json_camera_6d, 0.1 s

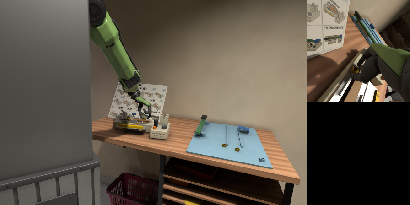R -55 95 1220, -1 100 5, 100 1 4, 14, tips 14 27 124, 15 67 126, 6 44 75, -10 40 66. Base. Camera 1235, 4 -98 -20
{"arm": {"position": [-0.055, 0.095, 1.220], "rotation": [-0.042, -0.046, 0.998, 0.999, 0.009, 0.042], "gripper": 0.014, "thumb": [0.014, 0.027, 0.124], "index": [0.015, 0.067, 0.126], "middle": [0.006, 0.044, 0.075], "ring": [-0.010, 0.040, 0.066]}, "base": [0.000, 0.000, 0.000]}

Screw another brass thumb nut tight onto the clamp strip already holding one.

{"arm": {"position": [-0.053, 0.097, 1.223], "rotation": [-0.163, -0.024, 0.986, 0.987, -0.009, 0.163], "gripper": 0.013, "thumb": [0.016, 0.027, 0.125], "index": [0.015, 0.067, 0.126], "middle": [0.006, 0.043, 0.074], "ring": [-0.010, 0.040, 0.066]}, "base": [0.000, 0.000, 0.000]}
